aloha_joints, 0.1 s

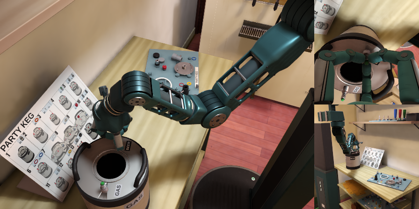R joints -32 37 97 -21 -97 -160, 532 231 1050, 2 -4 -100, -100 -4 -2, 8, tips 0 -12 135, 11 6 136, -11 6 136. Torso joints 743. Base. Camera 321 665 1705, 14 -67 -73, -98 -20 0
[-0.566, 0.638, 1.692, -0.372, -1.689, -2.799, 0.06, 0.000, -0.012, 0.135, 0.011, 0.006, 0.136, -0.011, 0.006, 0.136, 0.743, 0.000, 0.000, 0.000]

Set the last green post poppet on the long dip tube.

[-0.565, 0.639, 1.691, -0.371, -1.689, -2.799, 0.04, 0.000, -0.012, 0.136, 0.010, 0.006, 0.136, -0.010, 0.006, 0.136, 0.743, 0.000, 0.000, 0.000]
